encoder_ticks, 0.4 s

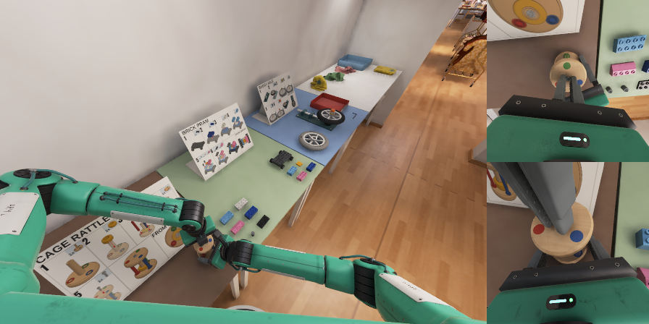R joints 30 15 -86 90 -160 28 -166, 398 175 818, 24 75 -62, 95 -30 0, 75. L joints 68 44 -111 120 56 -68 -60, 397 176 897, 1 -1 -100, 57 -82 1, 9. Torso joints 810. Base. Camera 136 7 1603, 70 4 -71, 6 -100 0
2390,2219,1069,3077,229,2368,160,75,2825,2549,786,3411,2681,1272,1369,9,810,0,0,2048

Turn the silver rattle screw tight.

2390,2219,1069,3079,228,2369,160,65,2908,2516,685,3411,2696,1328,831,0,809,0,0,2048
